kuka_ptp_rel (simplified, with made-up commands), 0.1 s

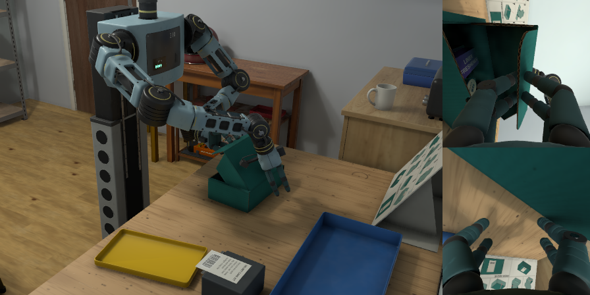R joints 67 23 -87 68 76 -52 -80, 596 -53 84, 26 33 -91, -59 80 12, 71, tips 18 -48 131, 19 39 132, -19 48 131, -19 -48 131. L joints 40 24 -112 106 -62 -91 -72, 400 0 147, 97 -22 4, -5 0 100, 0, tips 18 17 129, 19 3 129, -19 0 128, -19 15 128. Torso joints 724. Base. Camera 1060 -1290 798, -44 80 -42, 87 49 3

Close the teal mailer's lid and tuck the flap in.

R: PTP_REL {A1 0.03, A2 -0.20, A3 0.01, A4 -0.28, A5 0.07, A6 -0.17, A7 0.14}
R: GRIP(93.9)
R: SET_index({index_x 0.0, index_y 1.8, index_z 0.2})
L: SET_middle({middle_x 0.0, middle_y 1.0, middle_z -1.9})
L: SET_ring({ring_x 0.0, ring_y 0.7, ring_z 1.7})
